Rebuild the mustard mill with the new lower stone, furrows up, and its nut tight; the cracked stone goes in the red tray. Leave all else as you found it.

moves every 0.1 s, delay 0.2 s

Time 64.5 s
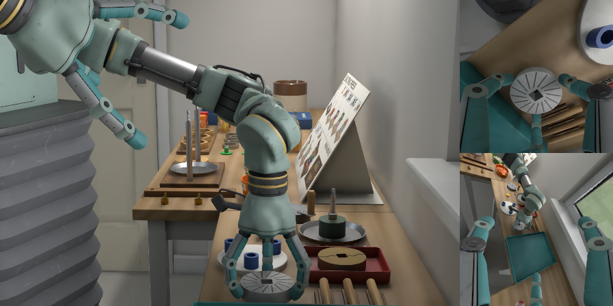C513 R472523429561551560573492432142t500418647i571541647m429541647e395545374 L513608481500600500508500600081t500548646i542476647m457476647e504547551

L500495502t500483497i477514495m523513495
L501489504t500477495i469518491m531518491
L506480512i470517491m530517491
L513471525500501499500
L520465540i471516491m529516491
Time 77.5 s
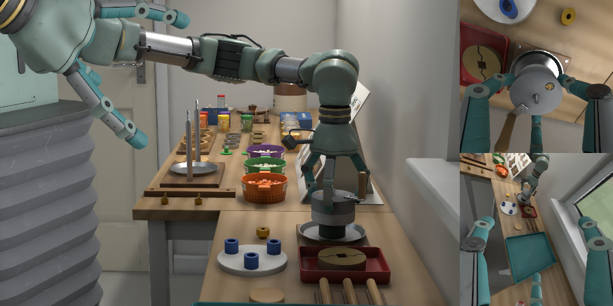C513 R472523429561552560573492432142t500418647i571541647m429541647e395545374 L548594546500600500431500573081t500548646i542477647m457475647e498531596

L487469503500509500500
L478468505500515500500i499500500m502501500
L470475506500521500500m502502500
L466483508500524500500
L465492508500525500500
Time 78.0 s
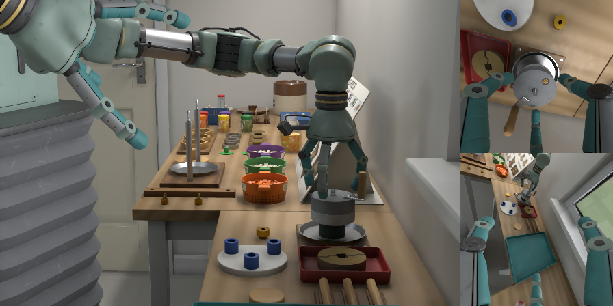C513 R472523429561552560573492432142t500418647i571541647m429541647e395545374 L544585547500600500439500579083t500549646i543476647m456474647e496526601

L465498508500525500500
L465502507500525501500i500499500
L465504507500525501500
L465507507500525500500
L465510507500525500500
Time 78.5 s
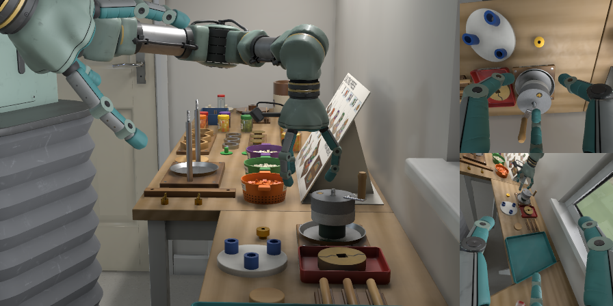C513 R472523429561552560573492432142t500418647i571541647m429541647e395545374 L531583550500600500468500595082t500549646i543476647m457475647e490524609

L465517508500525500500
L466524508500524500500
L472535506500520500500
L480541505500514500500
L489538502500508500500
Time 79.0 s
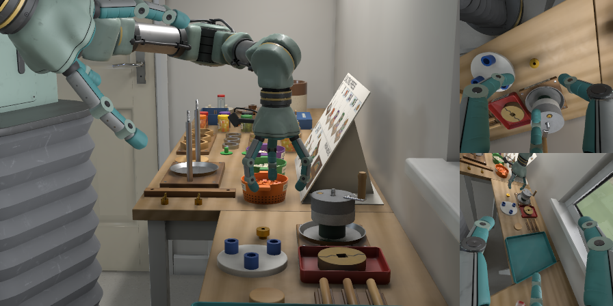C513 R472522429561551560573492432142t500418647i571541647m429541647e395545374 L518589553500600500501500600082t500549646i543475647m458475647e485524616

L494530501
L497519500
L498511500
L499505500
hold
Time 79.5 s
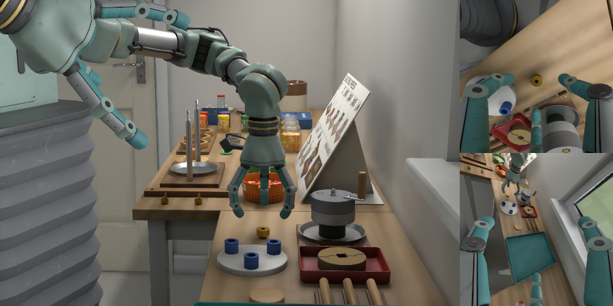C513 R472523429561552560573492432142t500418647i571541647m429541647e395545374 L515601554500600500511500599082t500549646i543475647m458475647e484528616

hold
L499499500
hold
hold
L499502500t500492500i493504500m507504500
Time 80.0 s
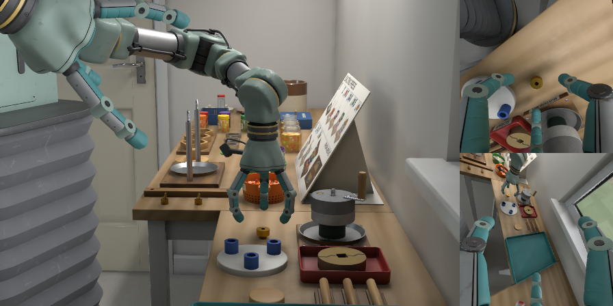C513 R472522429561552560573492432142t500418647i571541647m429541647e395545374 L515603554500600500511500599082t500549646i543475647m458475647e484529616

L499505500t500488500i490506500m510506500
L500508500t500488500i490506500m510506500
L500509500t500488500i489506500m511507500
L499509500t500489500i489506500m510506500
L499509500t500497499i495503498m505503498
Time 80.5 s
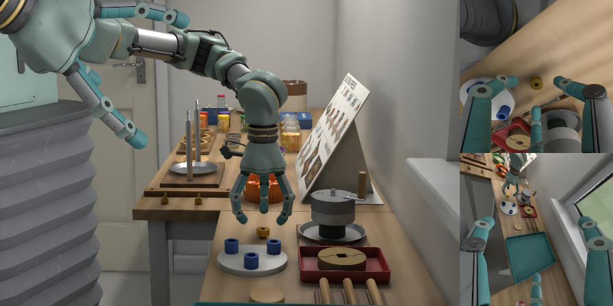C513 R472523429561552560573492432142t500418647i571541647m429541647e395545374 L515605554500600500511500599063t500539647i535480647m466480647e484529615

L499509500t500498500i498502500m503502500
L499509500t500498500i497502499m503502499
L499509500t500494499i493504498m507504498
L498508500t500496500i496502500m504502500e503502496
Lt500496501i497501501m503502501
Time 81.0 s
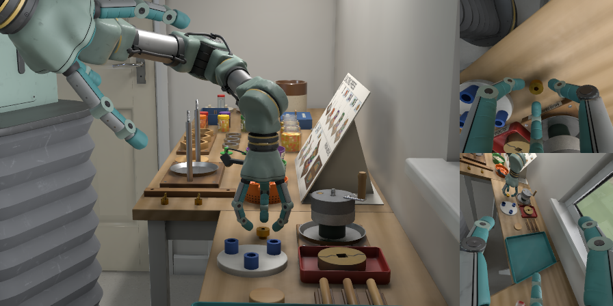C513 R472523429561552560573492432142t500418647i571541647m429541647e395545374 L515609554500600500511500599042t500529646i525486646m475486646e484531615

L499502500t500497501i499501502m502501502
L499500500t500496501i497502501m503502501
L499500500t500494500i496503500m505503500
Lt500494500i495503500m505503500
Lt500494500i495503500m505503500
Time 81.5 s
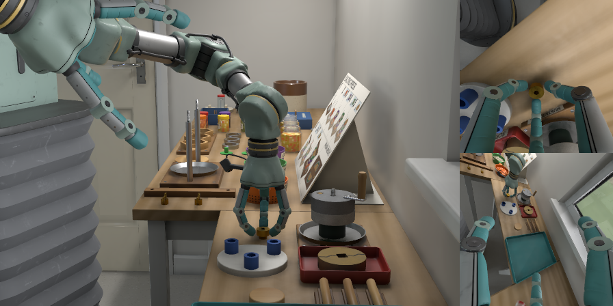C513 R472523429561552560573492432142t500418647i571541647m429541647e395545374 L515611554500600500511500599030t500523647i520488647m480489647e484531614

Lt500499500i498501500m501501500
Lt500496498i495502497m505503497
L499495500t500493496i491505495m510506495
L499489500t500490495i489507494m513507493
L501477499500498500500
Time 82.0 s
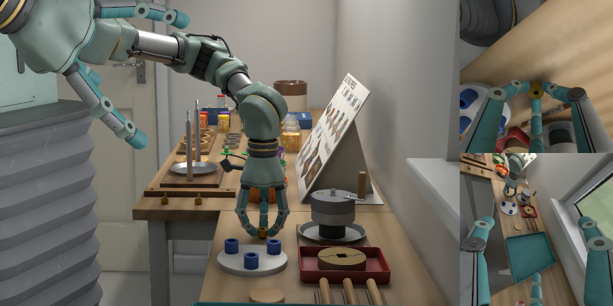C513 R472523429561552560573492432142t500418647i571541647m429541647e395545374 L515611554500600500511500599023t500519647i517490647m483490648e484531614

L505464499500493500500
L511456497500487500500
L516456496500481500500m511507494
L520461495500478500500
L522468495500476500500
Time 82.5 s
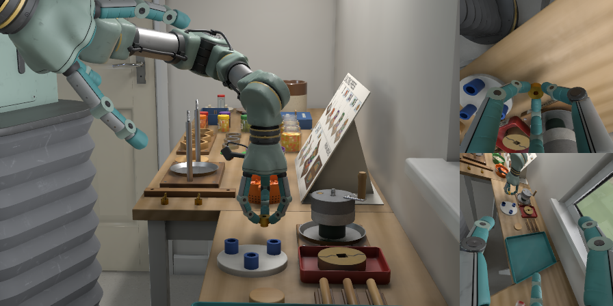C513 R472522429561552560573492432142t500418647i571541647m429541647e395545374 L517601553500600500503500600021t500518646i517490646m484490647e485528615

L523473494500475500500
L523477494500474500500
L523479494500474500500
L523481495500475500500
L523482495500475500500
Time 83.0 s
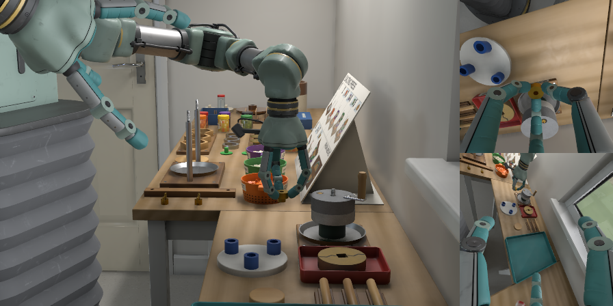C513 R472523429561552560573492432142t500418647i571541647m429541647e395545374 L525591551500600500474500597021t500518646i517490646m484491647e488526612

L523484495500475500500
L523485494500474500500
L523485494500474499500
L523485494500475499500
L523486495500475499500
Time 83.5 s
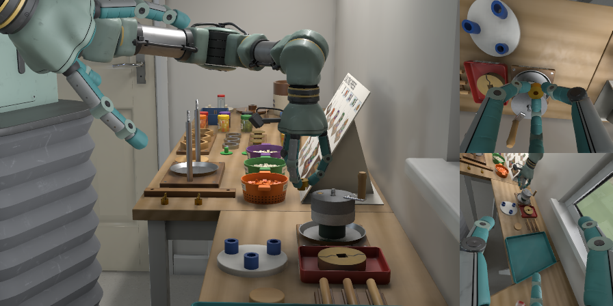C513 R472523429561552560573492432142t500418647i571541647m429541647e395545374 L534584549500600500443500582021t500518646i517490646m484491647e492526606

L523489495500475500500
L523492495500475500500
L520497495500478500500
L515502496501483500500
L508504497500489499500
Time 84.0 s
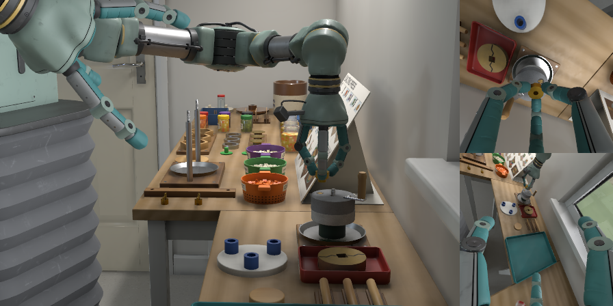C513 R472523429561552560573492432142t500418647i571541647m429541647e395545374 L545580547500600500417500556021t500518646i517490646m484491647e497526599

L504503499500494499500
hold
hold
L498499500
hold
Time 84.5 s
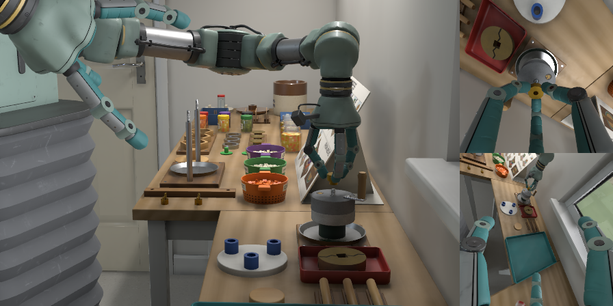C513 R472523429561552560573492432142t500418647i571541647m429541647e395545374 L548581546500600500410500544021t500518646i517490646m484491647e498527597

hold
L498501500
L498504500
L498507500
L498508500
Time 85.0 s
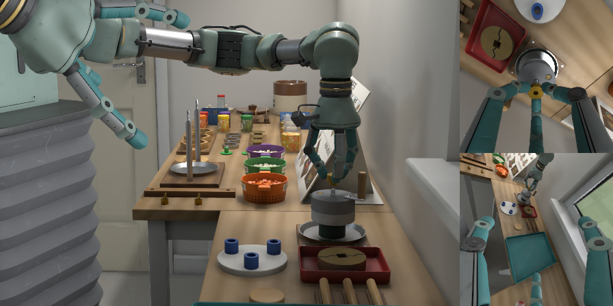C513 R472523429561552560573492432142t500418647i571541647m429541647e395545374 L548582546500600500410500544021t500518646i517490646m484491647e498527597

L499507500
L499506500
hold
hold
L499504501
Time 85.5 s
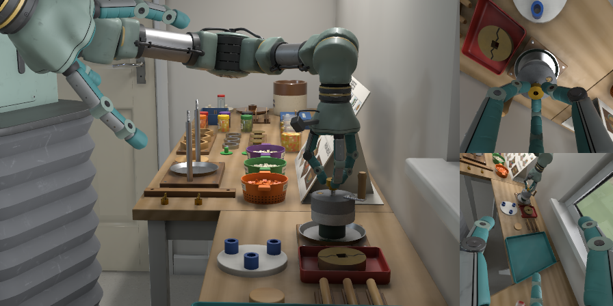C513 R472522429561551560573492432142t500418647i571541647m429541647e395545374 L548584546501600500410501544021t500518646i517491646m484491646e498529597

hold
Lm510505496
hold
L499501501
L499499501
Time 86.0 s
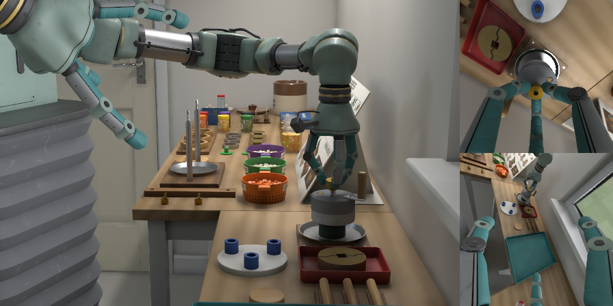C513 R472523429561551560573492432142t500418647i571541647m429541647e395545374 L548584546501600500410501544021t500518646i517491646m485491646e498529596

L499497501
L499495501
Li488506494m510506495
Lt500493497i490505495m508506496
Lt500494498i492505496m507505497
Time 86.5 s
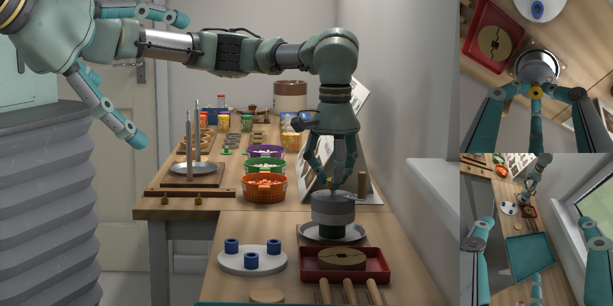C513 R472523429561552560573492432142t500418647i571541647m429541647e395545374 L548584546500600500410500544021t500518646i517491646m484490646e498528596

L498497500
Lm508504497
hold
hold
L499499500
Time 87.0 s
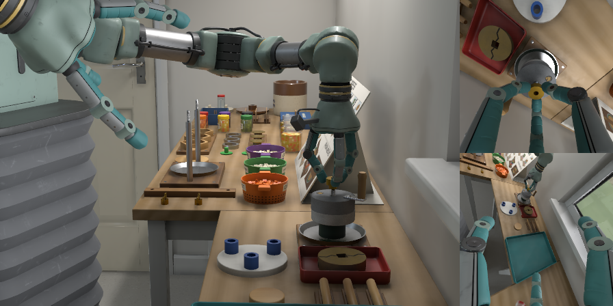C513 R472522429561551560573492432142t500418647i571541647m429541647e395545374 L548583546500600500410500544022t500519647i517490646m483491647e498528597

hold
L499501500
L499502500
L499503500
L499503500
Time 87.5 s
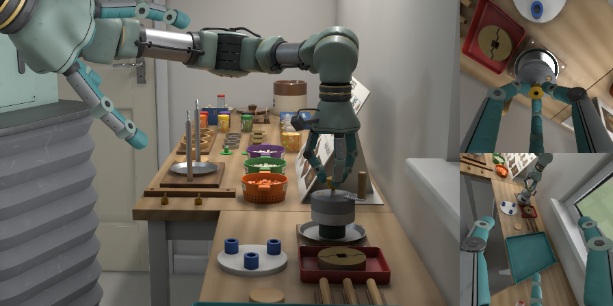C513 R472523429561552560573492432142t500418647i571541647m429541647e395545374 L548584546500600500410500544022t500519647i517490646m483491647e498528597

L498502500
L498502500
hold
hold
Li494506496m509504496
